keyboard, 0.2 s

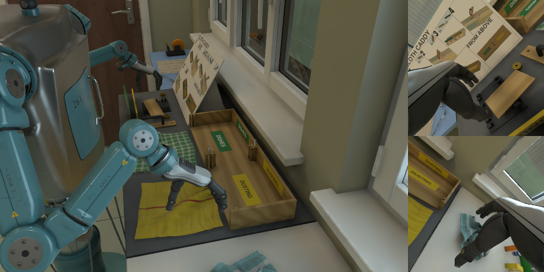R -32 546 605, 0 100 0, 100 0 2, 96, tips 15 -12 123, 21 106 124, 4 106 125. L -263 625 1487, 4 99 9, -98 6 -21, 67, tips 15 -6 124, 21 -88 125, 4 -88 125. Base. Camera 735, -1 51 86, 100 2 0

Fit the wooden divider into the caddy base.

L> d2 f10 s8 i3 q4 j1 z2
